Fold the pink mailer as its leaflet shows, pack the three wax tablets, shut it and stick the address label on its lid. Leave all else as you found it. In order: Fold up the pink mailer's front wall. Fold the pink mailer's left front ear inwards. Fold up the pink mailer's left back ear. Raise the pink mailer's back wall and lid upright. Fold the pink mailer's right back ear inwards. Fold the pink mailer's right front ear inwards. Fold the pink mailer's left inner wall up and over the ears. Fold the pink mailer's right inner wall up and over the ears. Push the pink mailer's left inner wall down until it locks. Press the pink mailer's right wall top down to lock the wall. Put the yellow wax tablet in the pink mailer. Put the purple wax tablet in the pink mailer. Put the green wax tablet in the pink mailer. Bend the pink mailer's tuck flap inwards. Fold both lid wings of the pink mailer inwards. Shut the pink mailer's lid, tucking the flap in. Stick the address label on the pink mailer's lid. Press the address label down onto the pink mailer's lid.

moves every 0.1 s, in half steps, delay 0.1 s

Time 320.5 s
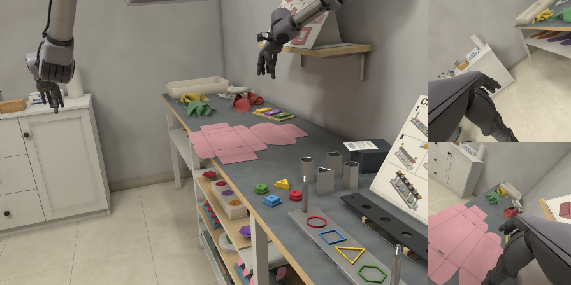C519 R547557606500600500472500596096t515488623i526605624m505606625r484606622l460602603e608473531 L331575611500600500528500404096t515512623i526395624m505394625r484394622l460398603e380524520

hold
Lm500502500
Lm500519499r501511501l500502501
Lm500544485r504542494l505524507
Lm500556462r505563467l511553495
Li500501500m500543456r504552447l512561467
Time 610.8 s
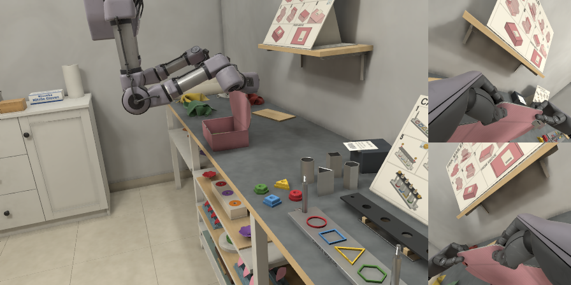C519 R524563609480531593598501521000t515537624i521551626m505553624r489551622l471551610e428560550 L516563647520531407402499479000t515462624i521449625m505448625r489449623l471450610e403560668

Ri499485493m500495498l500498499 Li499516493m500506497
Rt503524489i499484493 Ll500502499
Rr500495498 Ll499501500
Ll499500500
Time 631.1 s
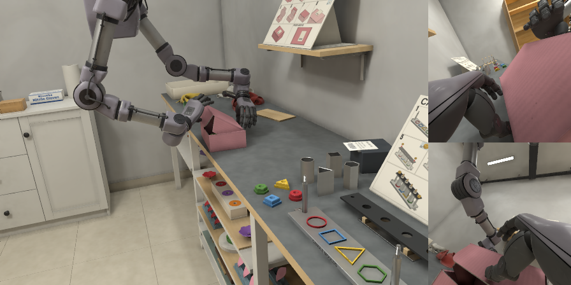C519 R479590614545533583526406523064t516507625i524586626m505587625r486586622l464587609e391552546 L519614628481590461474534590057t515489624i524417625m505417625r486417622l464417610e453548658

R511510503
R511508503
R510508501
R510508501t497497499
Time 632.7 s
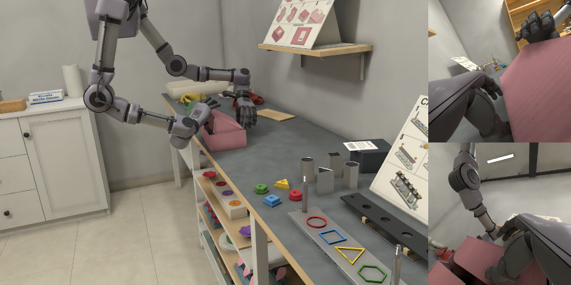C519 R485594615544533583527406523065t515506624i524586626m505587625r486586622l464587609e398555547 L519614628481590461473534590057t515489624i524417625m505417625r486417622l464417610e453548658

R500500500500500500500t498502500m500498500r500499500l500498500 Li500499500
R501506499500500503500t499505500i500497500m500495500r500495500l501495500 Li500499500
R503512497499500507500t500509500i499493500m500491500r501492500l502492500
R501516499497500508500t500511500i499490500m500490500r501489500l502490500
R499516499497500508500t499510500i499490500m500495500r500495500l501495500
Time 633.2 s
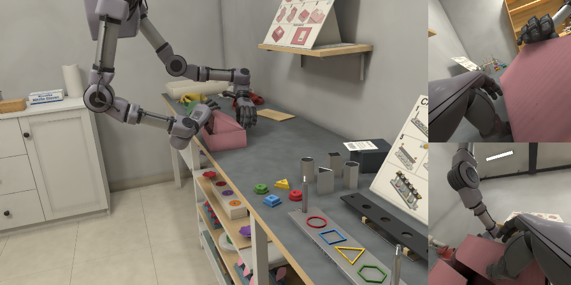C519 R485596615543536583531408524050t516514624i523580626m505578626r486579622l465578609e398555547 L519614628481590461473534590057t515489624i524417625m505417625r486417622l464417610e453548658

R497516500500500508500t499503500i500495500m500495500r500495500l501495500
R496516499499500510500t499503500i500498499m500496500r500497500
R497516500497500511500t499503500
R497516500497500511500t499505499i500495499m500499499r500495500l501496500
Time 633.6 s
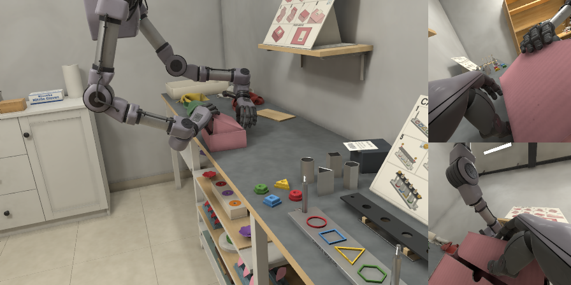C519 R484599615540539583536410525044t516517625i523578626m505575626r487574622l466574609e398555547 L519614628481590461473534590057t515489624i524417625m505417625r486417622l464417610e453548658

R499512499499502513500t500516497i499489499m500496499 Li500500499
R499510499497502514500t501525494i499485498m500493498 Li500501500
R501506499497500511500r500496499
R503502500497500511500t500514497i499489498m500493499r500496499l500498500 Li500501500
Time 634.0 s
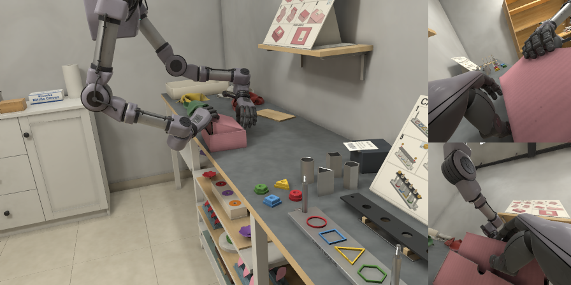C519 R484601614537545582545415526025t517530622i523571625m505571625r487571622l467570609e396554547 L519614628481590461473534590057t515489624i524417625m505417625r486417622l464417610e453548658

R500502503496500518500t498503500i499492499l501495500
R496502504494500528500t498498501i500495499m500496500r500499500l501494500
R494502503494500531500t498496501i500499500m500499500l501496500
R496502501494500531500t499497500i500502500l500499500
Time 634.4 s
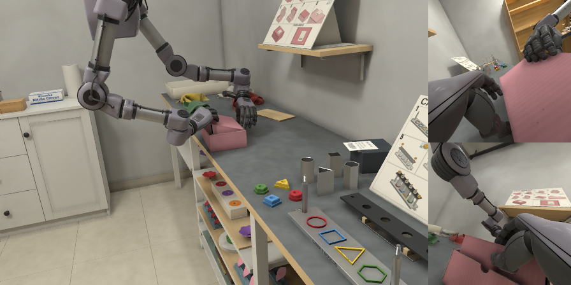C519 R483602615529552580557424529021t517531623i522565624m505568625r487569622l468567610e393553549 L519614628481590461473534590057t515489624i524417625m505417625r486417622l464417610e453548658

R496506501494500528500t499500500i500500501
R494510500497500523500t499496501i500503501m500502501r500503500l500502500 Li500500501
R494514500499502516500t499494502i500504501m500503501r500501500l499503500
R494516500499502513500t499493501i501506500m500505500r500503500l499505500
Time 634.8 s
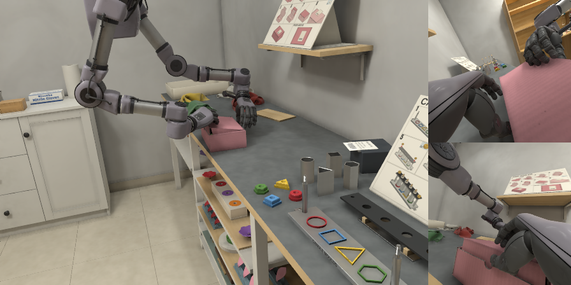C519 R482603614519559578570436532025t516527624i522567625m505568625r487571622l467569610e389551554 L519614628481590461474534590057t515489624i524417625m505417625r486417622l464417610e453548658

R496514501499500510500l499505500
Rt500497500m500502500r500502500l499504499
Rl499503499
R500500500
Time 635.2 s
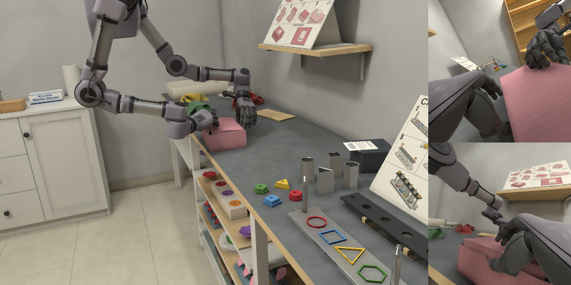C519 R481605614516561578573440532036t515521625i523572625m505572625r487574622l466575609e389551555 L519614628481590461474534590057t515489624i524417626m505417625r486417622l464417610e453548658

R500502500500500503500
R499508501499500504500l500499501
R497512500499500504500r500499500l501498501 Li500500499
R497514500
R497514500r500498500l501497500
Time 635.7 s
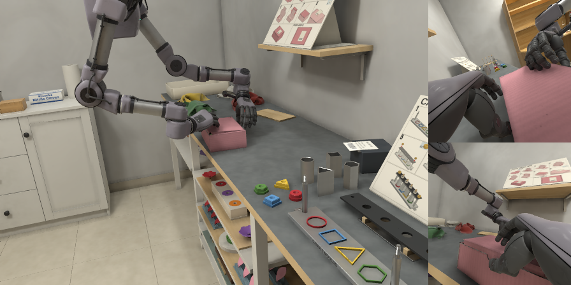C519 R481606614515562577575442532036t515521625i523572625m505572625r487574622l466576609e389551555 L519614628481590461474534590057t515489624i524417626m505417625r486417622l464417610e453548658

R497514500
hold
Rr500498499l501496500
hold
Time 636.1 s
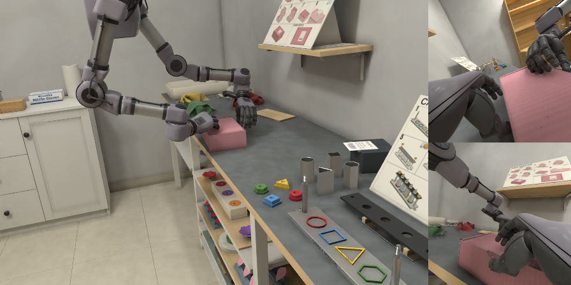C519 R481608614515562577574442532036t515521625i523572625m505572625r487573622l466575609e390552555 L519614628481590461474534590057t515489624i524417625m505417625r486417622l464417610e453548658

hold
R493492501r500498500l501495500 L513500501
R489476494 L524494507
R484446470499500501500r500500501 L523464534
R486426441496500501500r500501500l500502500 L506438562499496499500
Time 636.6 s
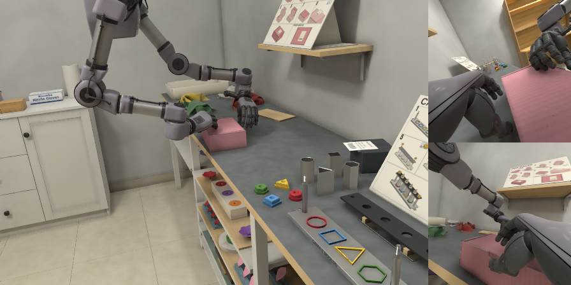C519 R480606614515562577575442532036t515521625i523572625m505572625r487571621l467571609e388551555 L521614629481590461474534590057t515489624i524417625m505417625r486417622l464417610e456546659

R493436414489500506500 L480434579497488497500
R504454394483500508500r500501500 L460442588497478494500
R516468388480500508500l500501500 L443454585494468492500
R518472385479500507500l500501500 L431464583490462490500
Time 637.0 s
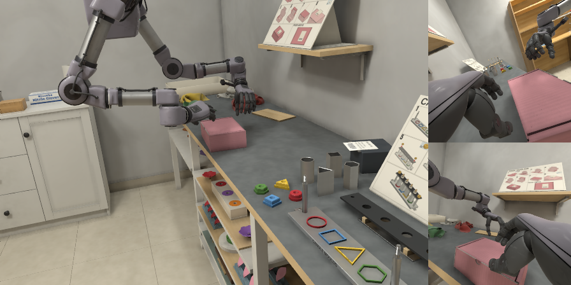C519 R479594597512568572577448537036t515521625i523572625m505572625r487572621l467572609e382546538 L519601644487590459467535588057t515489624i524417625m505417625r486417622l464417610e444552668

R518474385479500507500 L422470583489460489500
R517476384477500508500 L422470583490458487500
R518476383476500507500 L424468585490458487500
R518478391477500506500 L428470578490462490500
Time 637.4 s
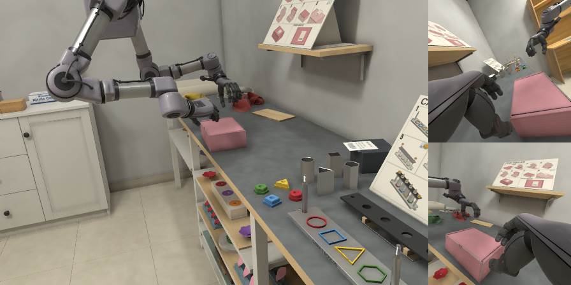C519 R482588572507579561579459545036t515521625i523572625m505572625r487573622l466573609e389534504 L505594662508588453447544573057t515489624i524417625m505417625r486417622l464417610e413557687

R514486432 L455480548493476493500
R507496476496500501500 L484494516
hold
hold
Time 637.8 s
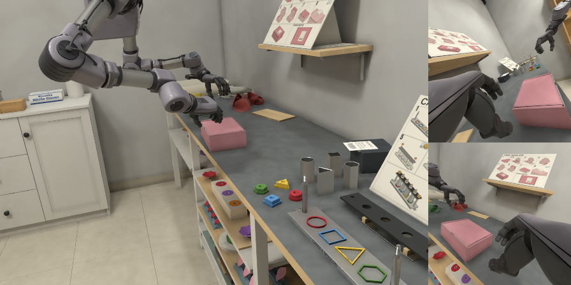C519 R485585557504585553580466549036t515521625i523572625m505572625r487573622l466573609e401517483 L496589672521585452438550560057t515489624i524417625m505417625r486417622l464417610e393549702

hold
hold
hold
R500502500
hold
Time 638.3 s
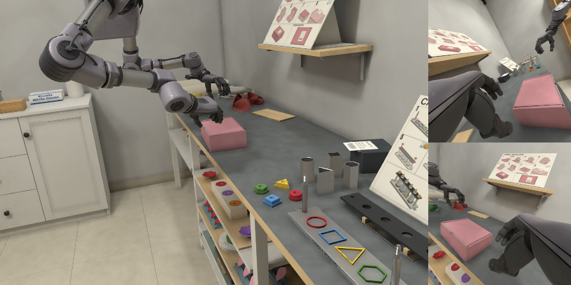C519 R485585557504585552580466549036t515521625i523572625m505572625r487573622l466573609e401517483 L496589672521585452438550560057t515489624i524417625m505417625r486417622l464417610e393549702

L500500500500498500500
hold
hold
Lt500496500i500504500m500503500r500503500l500502500
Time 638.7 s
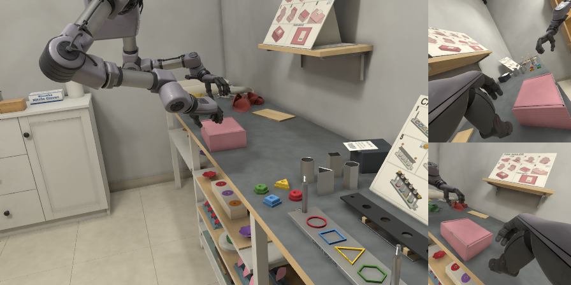C519 R485586557504585552580466549036t515521625i523572625m505572625r487573622l466573609e401517483 L496590672521585452437550560057t515489624i524417625m505417625r486417622l464417610e393549702

Lt500493500i499507500m500507500r501507500l501506500
Lt500490500i499510500m500510500r501510500l502509500
Lt500489500i499511500m500511500r501511500l502510500
Lt500497500i500501500m500500501r500505500l501505500
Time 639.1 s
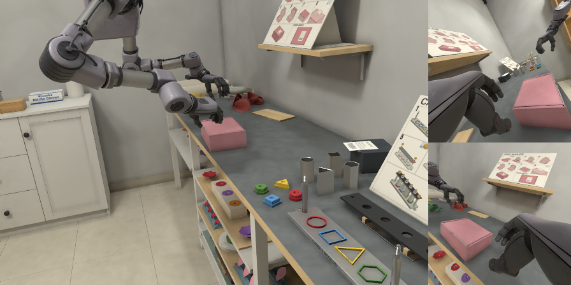C519 R485586557504585552580466549036t515521625i523572625m505572625r487573622l466573609e401517483 L496590672521585452437550560041t515482624i523425625m505425625r487425622l466424610e393549702

Lt501489498i500505499m500502499r500504500l501504500
Lt500501500i500501500m500502500l500501500
Lt500498501i500503501m500505500l500502500
Lt500495499i500502500m500502500
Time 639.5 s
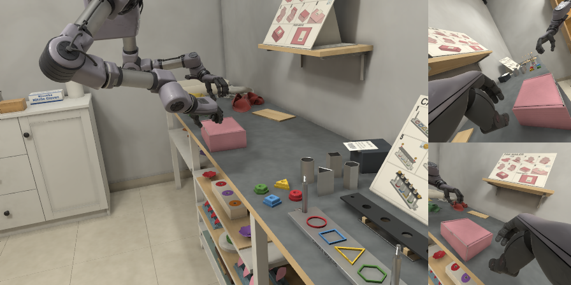C519 R485586557504585552580466549036t515521625i523572625m505572625r487573622l466573609e401517483 L496589672521585452437550560030t515475624i523430625m505429625r487430622l467429610e393549702

Lt500501500i500499500
Lt500501500i500501500m500501500
hold
hold
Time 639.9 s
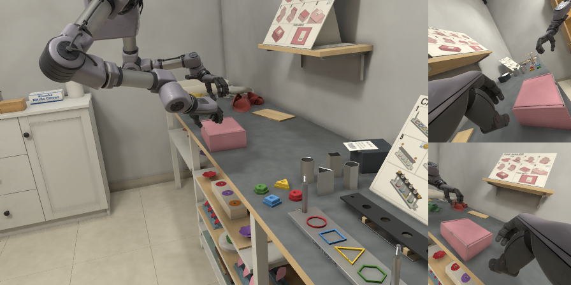C519 R485586557504585552580466549036t515521625i523572625m505572625r487573622l466573609e401517483 L496589672521585452437550560030t515476624i522431625m505431625r487431622l467430610e393549702

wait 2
L501500501
L506504506501496501500
L517512514503486503500
L528522523506476503500
L540530531508468503500
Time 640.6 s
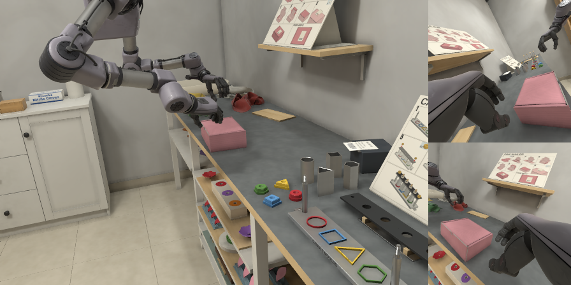C519 R485586557504585552580466549036t515521625i523572625m505572625r487573622l466573609e401517483 L497591674522586453434548557030t515476624i522432625m505431625r487431622l467430610e393549702

L547534541510460501500
L552534552511452497500
L552534561513444496500
L552530566513440493500
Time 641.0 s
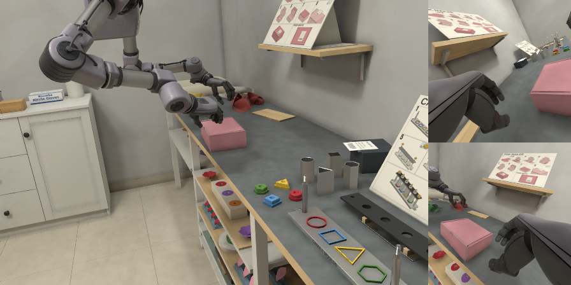C519 R485586557504585552580466549036t515521625i523572625m505572625r487573622l466573609e401517483 L507597683532588466420545540030t515476624i522432625m505431625r487431622l467430610e395552695

L547520566511440486500
L540510562513442479500
L530500555513446473500
L521490541511452466500
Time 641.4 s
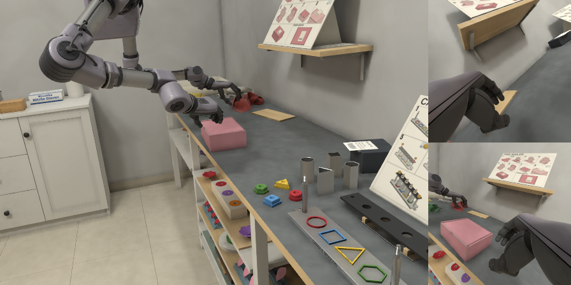C519 R485586557504585552580466549036t515521625i523572625m505572625r487573622l466573609e401517483 L517602698549586490414550508030t515476624i522432625m505431625r487431622l467430610e396556684

L511480523510462462500
L504474501509474463500
L500470483507484465500
L497470472507492465500
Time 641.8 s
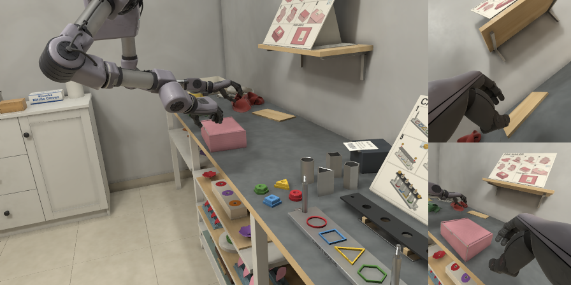C519 R485586557504585552580466549036t515521625i523572625m505572625r487573622l466573609e401517483 L521598704569572511429570490029t515476624i522432625m505431625r487431622l467430610e397559672

L496476462504500467500
L496478456501506473500
L496480462500506480500
L496486473501506487500
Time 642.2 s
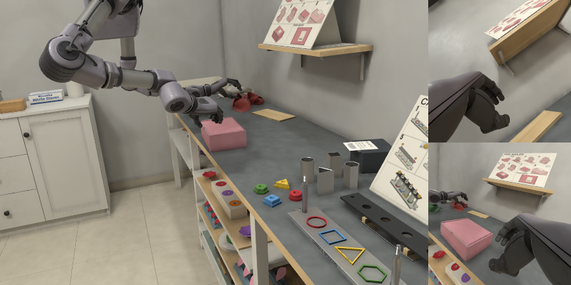C519 R485586557504585552580466549036t515521625i523572625m505572625r487573622l466573609e401517483 L521591696583554515447584491029t515476624i522432625m505431625r487431622l467430610e397559663

L497494486501504493500
R500500500 L500498494
hold
hold
